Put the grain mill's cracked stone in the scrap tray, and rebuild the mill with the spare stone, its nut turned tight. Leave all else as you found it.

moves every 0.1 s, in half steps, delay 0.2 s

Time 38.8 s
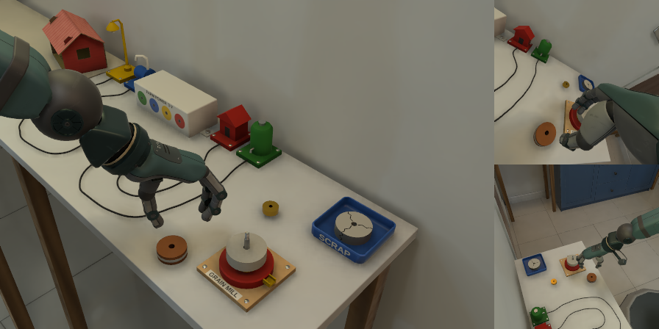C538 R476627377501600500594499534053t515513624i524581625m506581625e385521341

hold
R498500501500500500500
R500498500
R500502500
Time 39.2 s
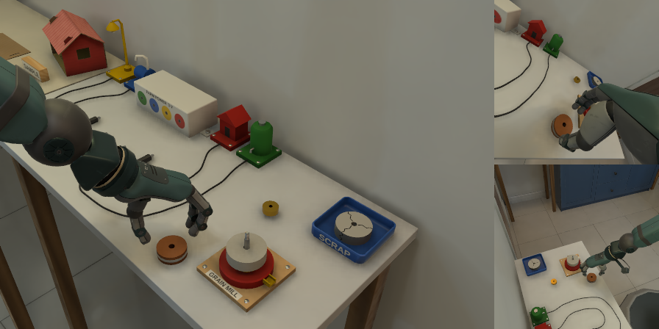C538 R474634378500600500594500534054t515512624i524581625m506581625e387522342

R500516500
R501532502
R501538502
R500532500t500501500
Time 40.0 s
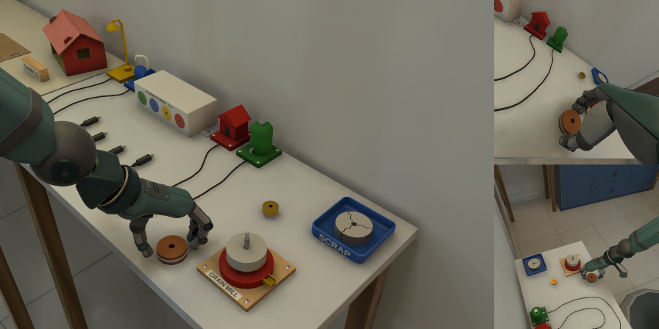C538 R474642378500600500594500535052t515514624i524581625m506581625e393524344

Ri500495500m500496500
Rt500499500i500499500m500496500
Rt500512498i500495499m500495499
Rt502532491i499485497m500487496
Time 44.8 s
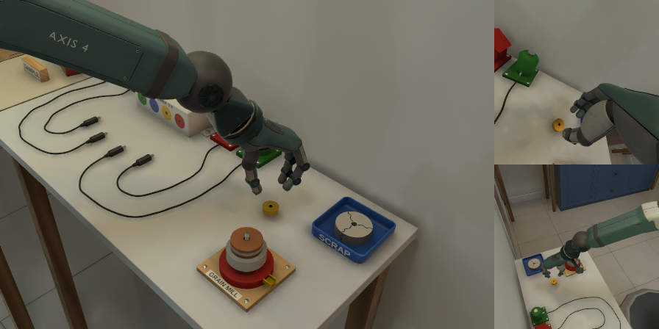C538 R512632401499600500592501539034t515523625i524572626m506572625e415539355

R501506502
R500502500
hold
hold
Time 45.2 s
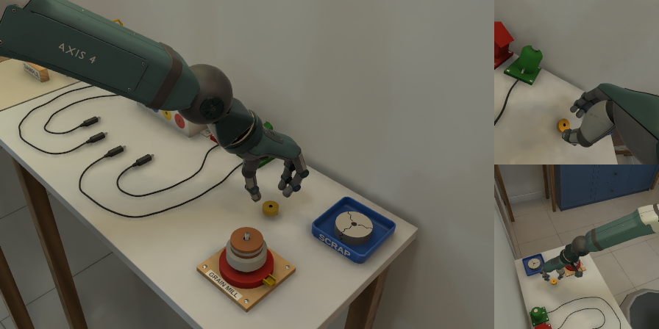C538 R512634401500600500592500539035t515522624i524572626m506572625e416540356

R499516498
R499532498
R500538500
R500534500t500501500i500499500m500499500
R500522500
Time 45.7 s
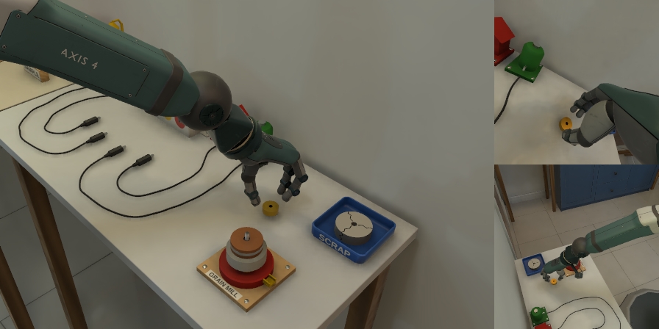C538 R512637401500600500592500539035t515522624i524572626m506572625e417541356

R499510498t500505500i500493500m500495500
R499504498t500505500m500495500
R500504500t500505500i500494499m500495500
Rt500502500m500498500
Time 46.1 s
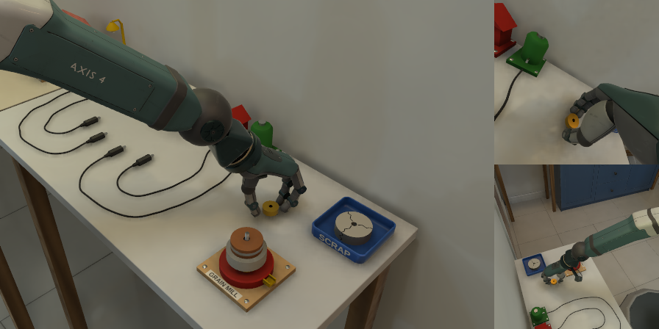C538 R512642401500600500592500539031t515524624i524570626m506570625e418543357

Rt501509497i499493498m500496498
Rt502519494i499490497m500492496
Rt502519494i498489497m500491496
R500496500t502521493i498488496m500490496
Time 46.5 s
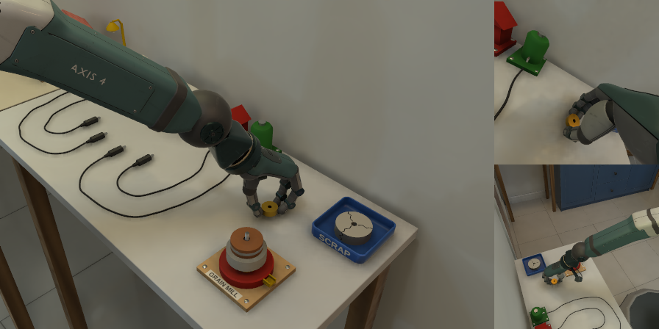C538 R512643401500600500592500539022t515528624i524564625m506566625e418543357

R500478500
R499456498m500491497
R498436494499500498500t502520494i498489497
R497422486500502500500t502519494m500492497
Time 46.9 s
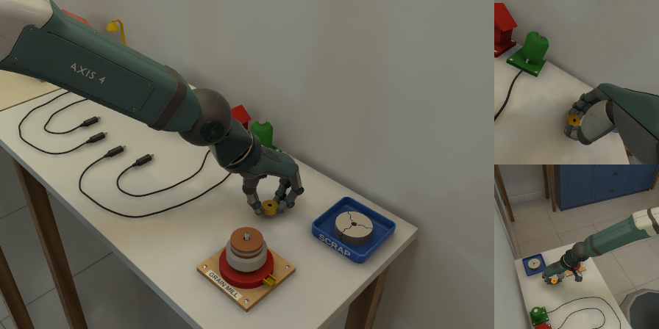C538 R512641401500600500592500539019t515529624i524563625m506564624e418543357

R490424465500506500500t502518494
R483434442500508500500
R475458424500512500500
R474480414500514500500t502517495i498490497m499493498
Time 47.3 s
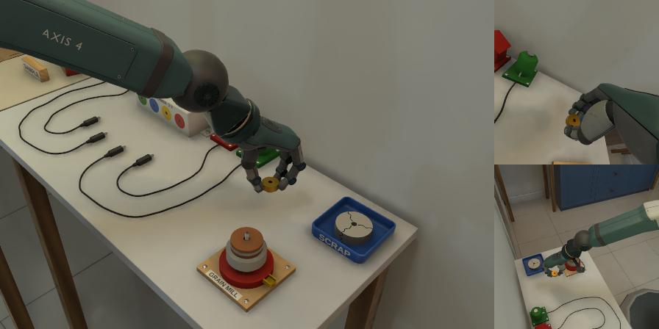C538 R511626398500600500593500538019t515529624i524563625m507564625e412536353

R475494413498514501500t502515496i499491498
R476500419498512501500t501514496m500494498
R481502438498510501500t501513496i499492497
R490500459500506500500t501511497i498493497m500496498
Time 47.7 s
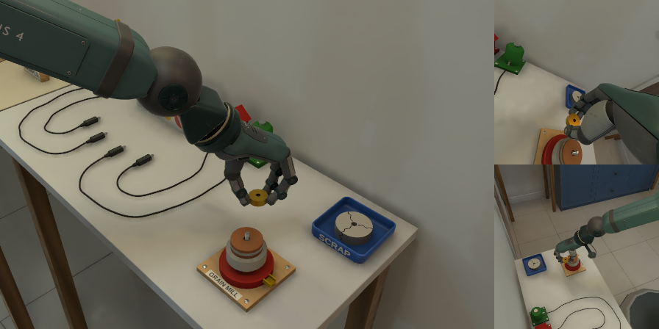C538 R506620380500600500596499529020t515529624i524563626m506565625e403529345

R497500476500504500500t501509498i498494498m500497499
R499500487t501511497m500496498
R500500494t502515496i499492498m500494498
Rt502516495i499491497
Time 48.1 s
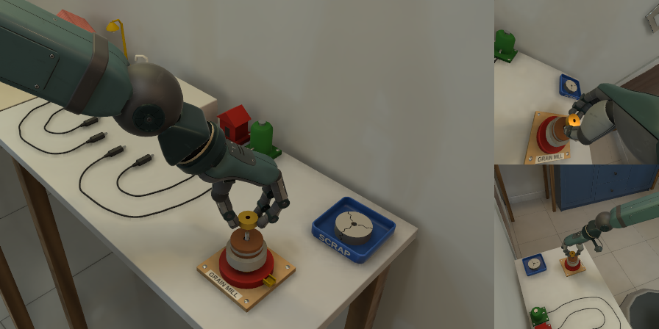C538 R503620371501600500597499524020t515529624i524563625m506565625e399527342

Rt502517495i499490497m500492498
hold
hold
R500504500501500502500t502514496i498491497m499493497
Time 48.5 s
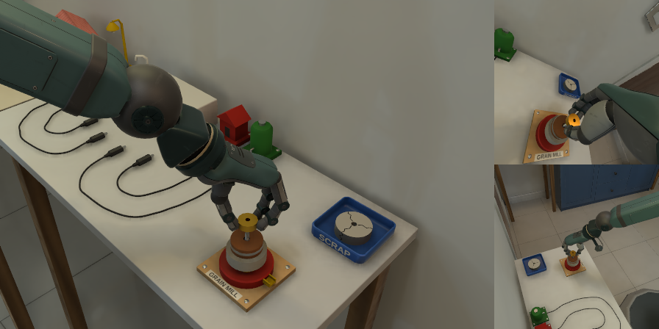C538 R503621370501600500597499523020t515529624i524563625m506565625e399527342

R500508500t502513497i498492498m499494498
R500510500t502512497i498493498m500495498
R500512500500500500500
R500510500t501511497m500496498
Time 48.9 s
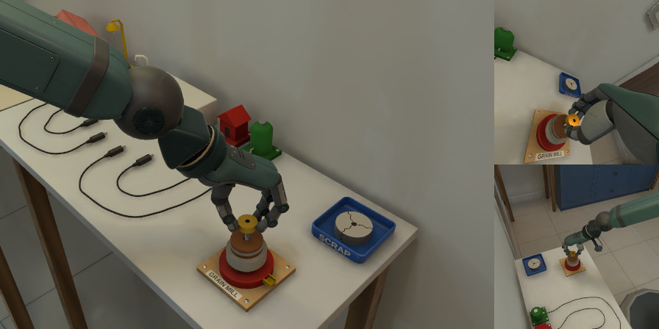C538 R503622370500600500597500523020t515529624i524563625m506564625e400527342

R500506500t501510497i499494498
Rt501510498
hold
Rt502514496i498492498m500495498
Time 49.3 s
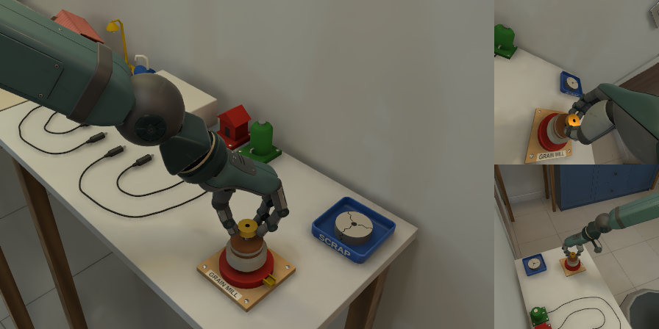C538 R503623370500600500597500523020t515529624i524563625m506564625e401527342

hold
R500502500t501513496
R500504500t501512497i499492498
R500506500
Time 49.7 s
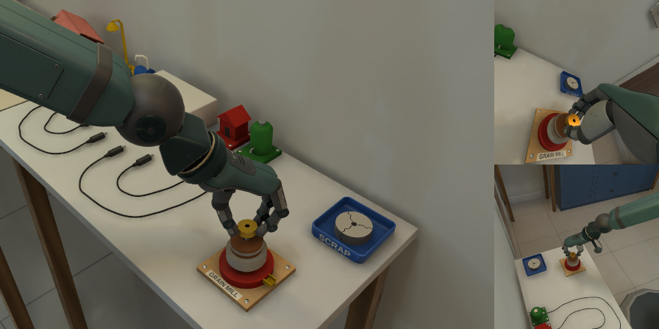C538 R503623370500600500597500523020t516529624i524563626m506564625e401528342

R500506500
R500504500t501509498i499495498m500497499
R500502500t500503500i500498500m500499500
R498502501t500499500i500501500m500501500
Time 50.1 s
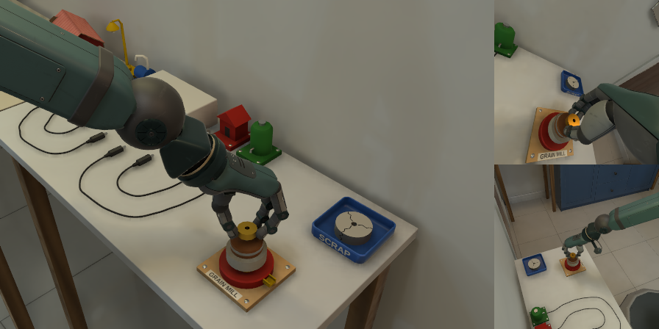C538 R503625370500600500597500523020t515529624i524563626m506564625e401528342

R497502510500498500500t500497500i500503500m500503500
R494500522500494500500t500495500i500505500m500505500
R491500536500492500500t500495500i500507500m500505500
R486500540500492500500t500498500i500505500m500503500
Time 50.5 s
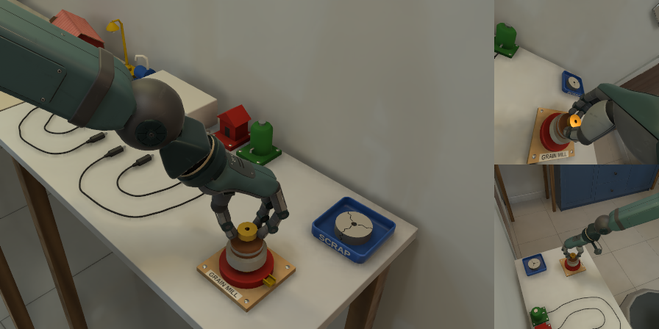C538 R502625372500600500597500524025t515526624i524565626m506568625e401528343

R478500509500498500500i499502500m500501500
R473498470500504500500
R485498441500512500500
R507502428501516502500m500496499
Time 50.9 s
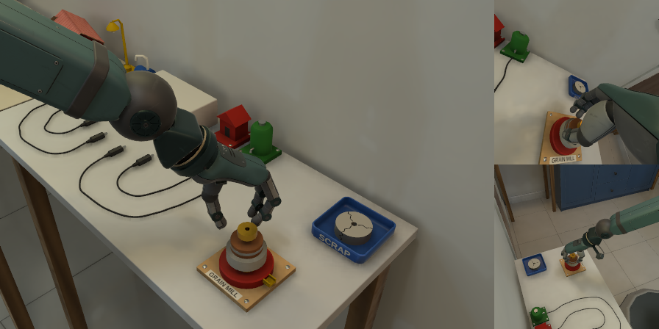C538 R499625375500600500596500527033t515523624i524571626m506571625e400527344

R531504432501514502500m498486498
R543502450499510503500i498490498m499487497
R545500493500502500500i499490498m500497499
R537502532500494500500i500498499m500501500
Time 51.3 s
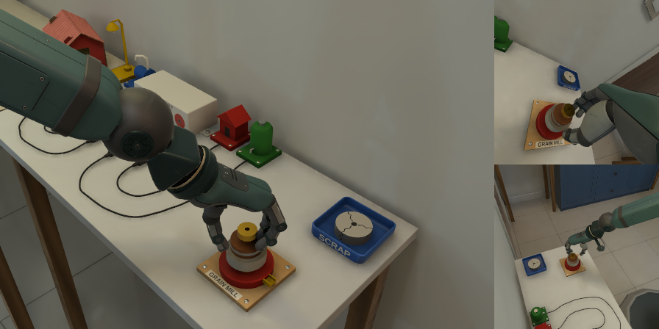C538 R502625364500600500598500519034t515523624i524574626m506570625e399527341

R514500557500490500500i500501500
R491500568500486500500
R468498560499488498500t507504500
R456498542501492497500t512511500
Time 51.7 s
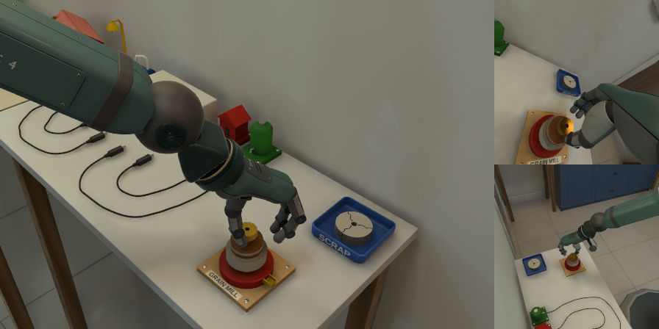C538 R507625370499600500597501523038t506517624i524570625m506570625e405530343

R454500499502498499500t505507499
R462500464500506500500t501502500
R487500441501512502500t499500500
R510502429501514502500t498499500
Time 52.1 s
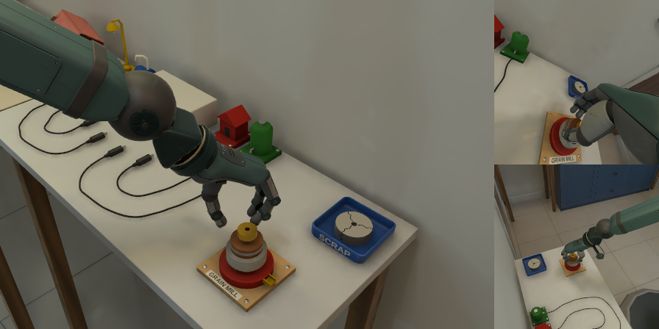C538 R499625375500600500596500527031t517524624i524570625m506570625e400527344

R531504432499514503500m497487498
R542502449499510503500i497492499m499487497
R544500491500502500500i498490499m500497499
R537502532500496500500i500498500m500501500
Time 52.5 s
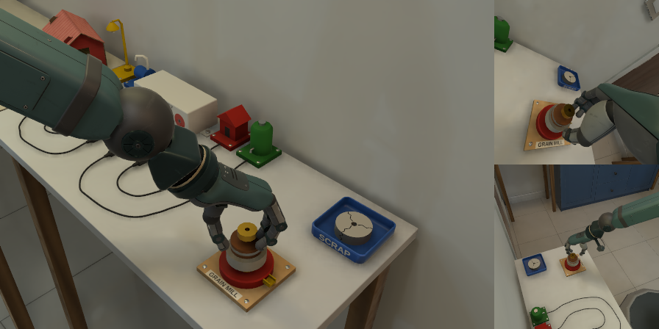C538 R502625364500600500598500519034t515524624i524574625m506570625e399527341

R515500559500490500500
R491500568500486500500
R468498560499488498500t508504500
R456498542501492497500t512511500
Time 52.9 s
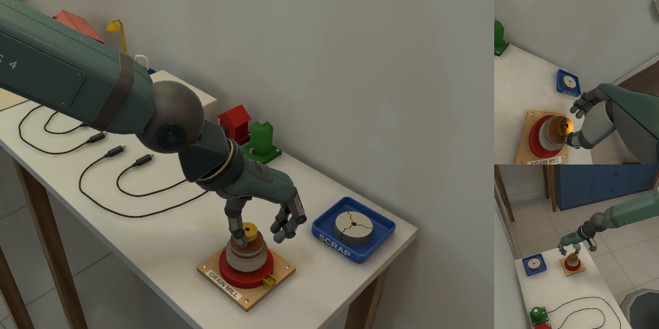C538 R507625370499600500597501523038t505517624i524570625m506570625e405530343

R453500502
R462500464500506500500t501502500
R487500441501512502500t499500500
R509502427501514502500
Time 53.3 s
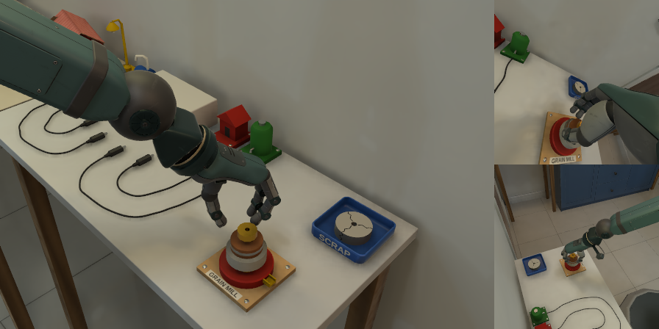C538 R498625376500600500596500527031t517524624i524570625m506570625e400527344

R530504430499514503500m498487498
R542502449499510503500m499487497
R546500492500502500500i497490499m500497499
R537502532500496500500i499498500m500501500
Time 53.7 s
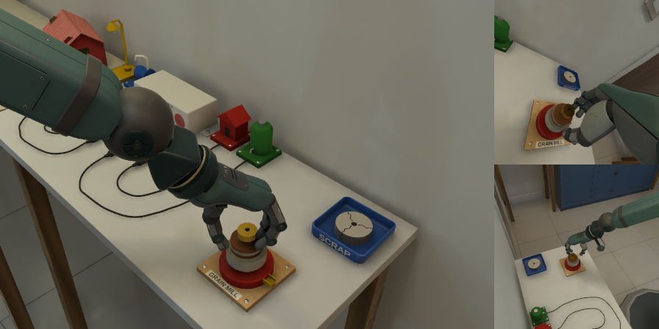C538 R502625364499600500598500519033t516524624i525574626m506570625e399527341

R513500557500490500500
R489500569500486500500m500502501
R469500562499488498500
R457498543501492497500t511511500
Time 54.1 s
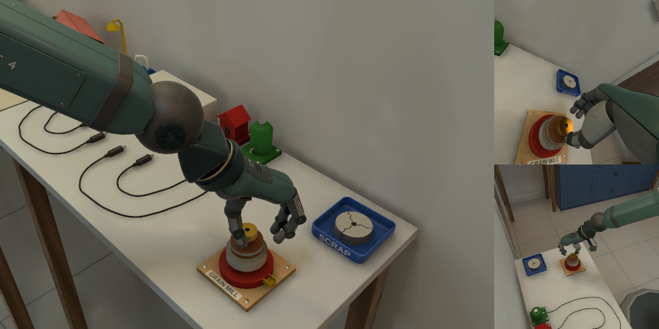C538 R507625370499600500597501523037t506517624i523569625m506570625e405530342

R454498499
R463498463500506500500t501501500
R487500441501512502500t499499500
R510502429501514502500
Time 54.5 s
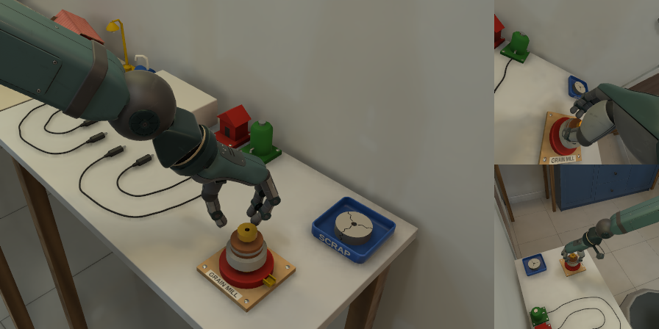C538 R498625374500600500596500527032t517524624i523570625m507574626e398526343

R529504432501514502500m498487497
R542504449499510503500m499487497
R546502490498502501500i498491499m500497499
R537500532500494500500i500498499m500501500
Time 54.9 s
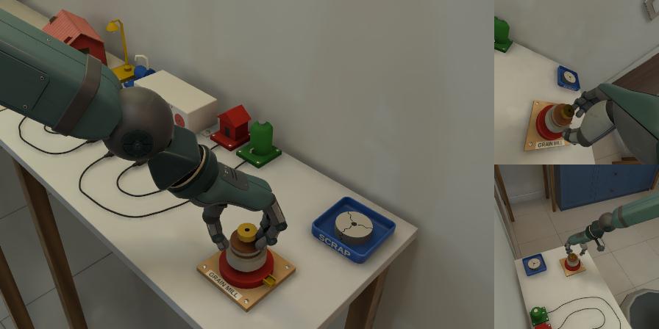C538 R503625363500600500598500518032t516523624i524572626m506569625e401527340

R513500559500490500500
R489500569500486500500i501501500
R468500560501488497500t507504500
R458498541501492497500t511512500
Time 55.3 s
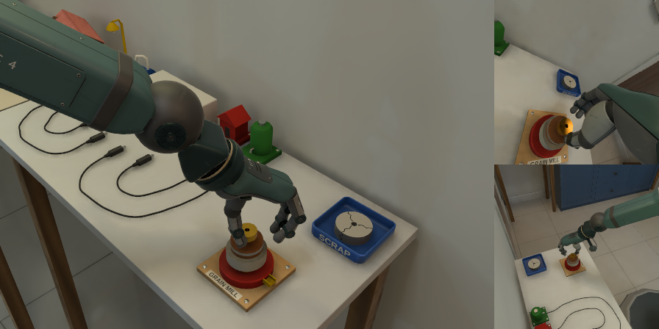C538 R507625371499600500597501523038t506516624i524569625m506570625e405530343

R454498499500498500500t504507500
R464498465500506500500t500502500
R487500441501512502500t499499500
R509502427501514502500m499497500
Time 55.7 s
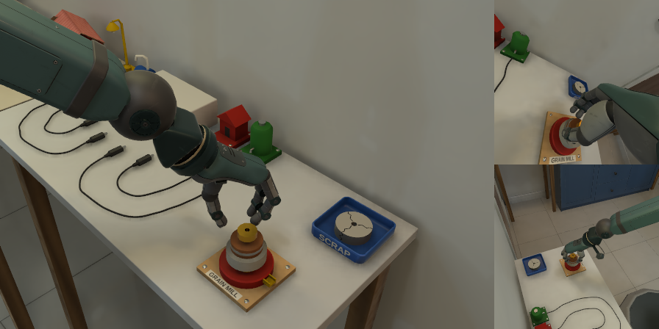C538 R499625375500600500596500527030t517525624i524570625m506570625e400527344

R529504432501514502500t499499500m497488498
R539504448501512502500i497492499m499488498
R529502471i497491499m500497499
R513500490i499498500m500501500
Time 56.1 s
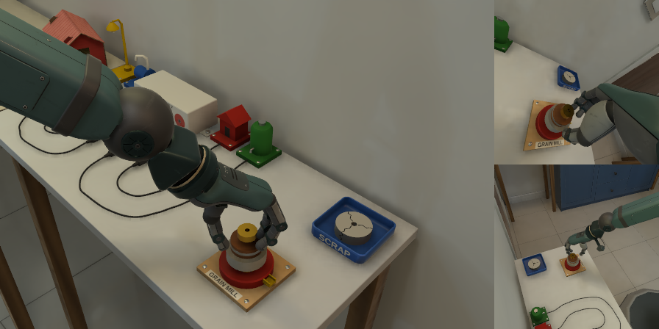C538 R503625363500600501598500517032t515523624i525572625m506570625e401527340

hold
hold
R514502518499496498500i500501500
R524500542499492498500
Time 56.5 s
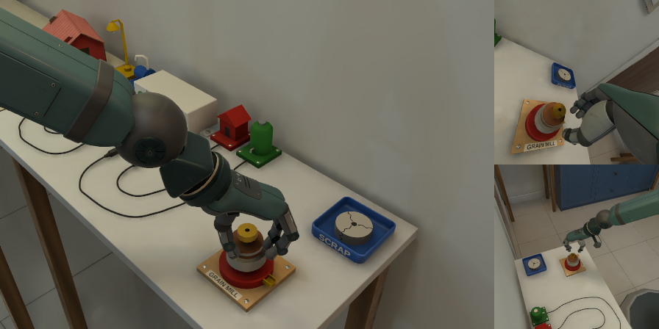C538 R505625362500600500599500517032t515523624i523570625m506570625e402528340

R512502562500488500500
R490500571500486500500
R467500563500488500500t507504500
R456500542500492500500t512511500
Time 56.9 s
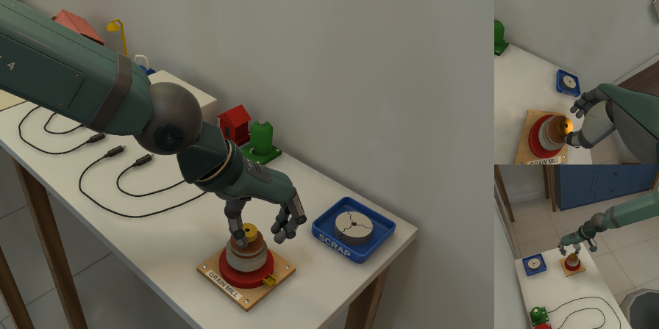C538 R507625370500600500597500523038t506517624i523570625m506570625e405530342

R456500498500498500500
R462498466500504500500t501501500
R485500441500512500500t499499500
R509502427500516500500t498499500
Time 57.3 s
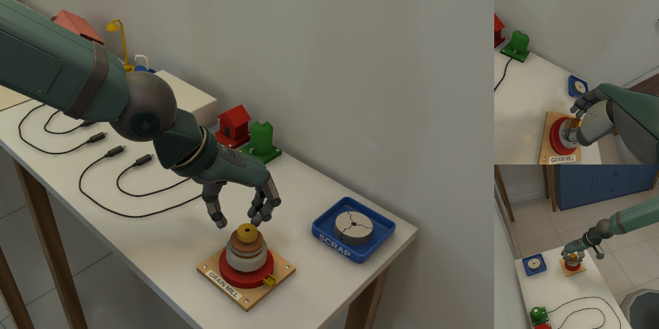C538 R499625375500600500596500528031t517524624i523570625m506571625e400527344

R531504432501514502500m498487498
R540502449499510503500i498491499m499487497
R545500493i499490499m500497499
R537500532500496500500i500498500m500501500
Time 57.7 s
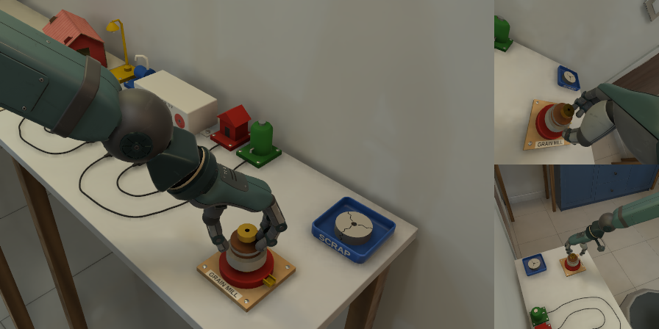C538 R503625363500600500598500518032t515523624i524572625m506569625e401527340

R515500559500488500500
R489500569500486500500
R467500561500488500500t507504500i500501500
R456500542501492497500t512511500
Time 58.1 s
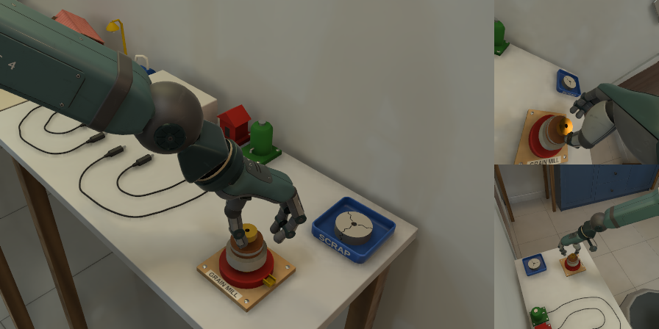C538 R507625370499600499597501523038t506517624i524570625m506570625e405530343

R460500501502498499500t505506500
R469498465500506500500t501501500
R491500441500512500500t499500500
R512500428498512501500
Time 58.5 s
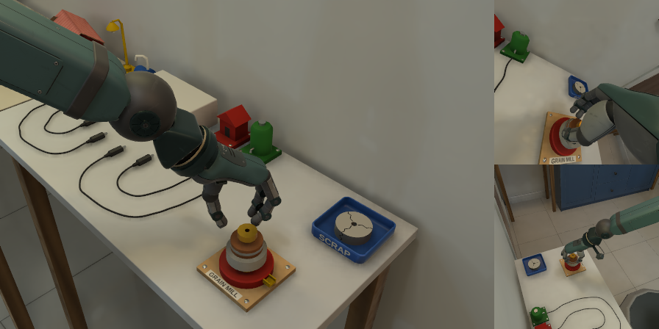C538 R498625374500600500596500527032t517524624i524570625m507573625e399527343

R531502432492504501500m498490498
R543502452487492499500i497494499m499490498
R543502500485480495500i498493499m500498500
R532502541485472495500i500498500
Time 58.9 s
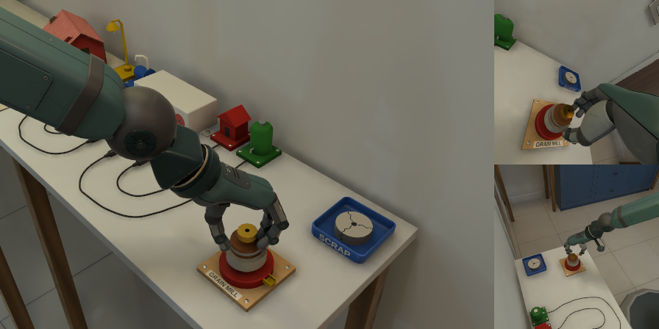C538 R504625363501600495597500526032t516524624i524572625m506570625e402528341

R504500563487470495500
R476500568489470494500i500501500m500501500
R450500557489472494500
R443498536488474492500t512510500
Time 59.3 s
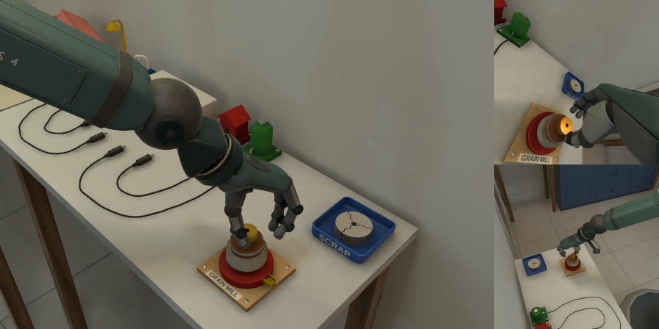C538 R507625371506599487590500543037t506518624i524570625m506570625e405530343

R468500500487476484500
R498498475487480477500t501501500
R513500469485482474500t499499500
R513500469486484476500
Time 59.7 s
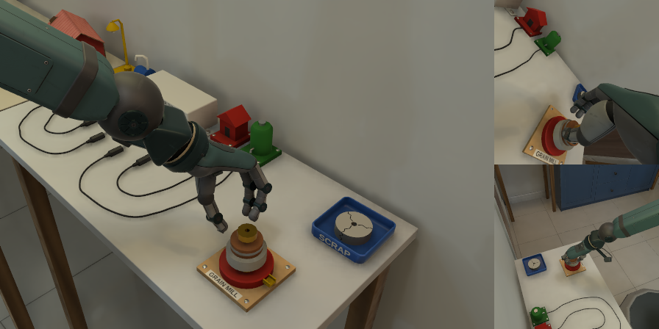C538 R500625375522595479579496561031t516524624i524570625m506570625e397526344

R507500480490490485500
hold
hold
hold
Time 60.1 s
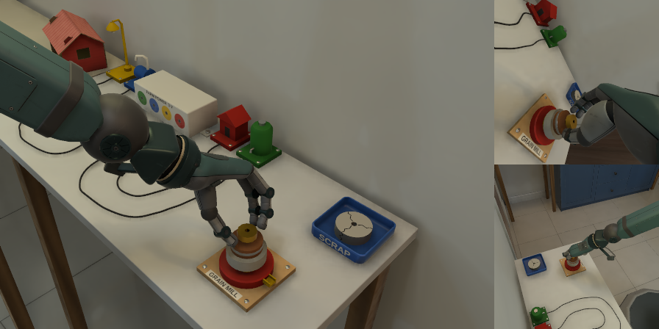C538 R502625371535590474573492568032t516523624i524570625m506570625e397526343

R501500497502502499500t500505500i500496500m500495500
R502502499
R500504500t500505500i500496500m500495500
R500502500503502501500t500504500i500495500m500499500
R502502499509510507500t499500500i500498500
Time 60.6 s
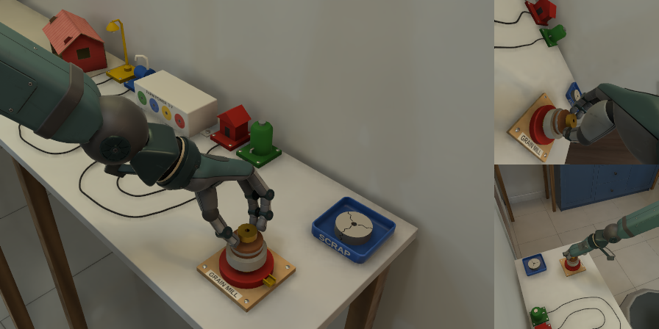C538 R502625370535590474573491567026t516526624i524568625m506567625e397526343

R504500498517520515500t501518494i499492497m500491496
R503500497520526518500t504534485i498484494m499482492
R503500497521528515500t505532487i498486495m499484493
R503498497522528513500t507534484i497484494m499482492
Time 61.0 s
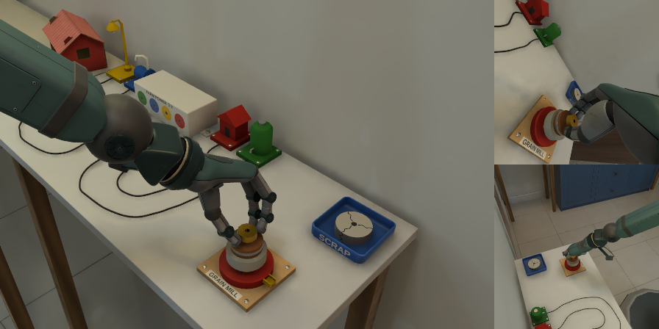C538 R502625370528593478579491561022t514528624i524565625m507566625e398526343

R505498496522528511500t509537482i497483494m499480491
R504498494523528510500t510539480i497482493m498479490
R503498492523530508500t509537482i498484494m498480491
R504498494525530507500t509533485i497485495m500482492
